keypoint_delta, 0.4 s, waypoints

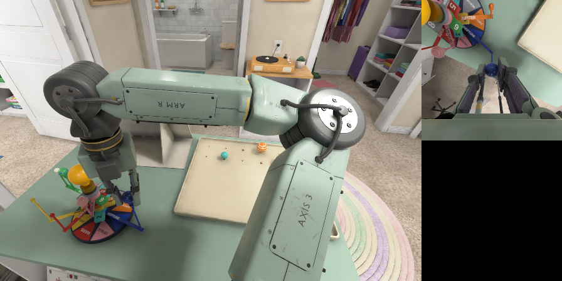R -186 359 269, 0 100 0, 94 0 33, 24. Base. Camera 531, 0 61 79, 100 0 0

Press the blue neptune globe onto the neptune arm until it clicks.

R501514500508500503490500497 B500500500
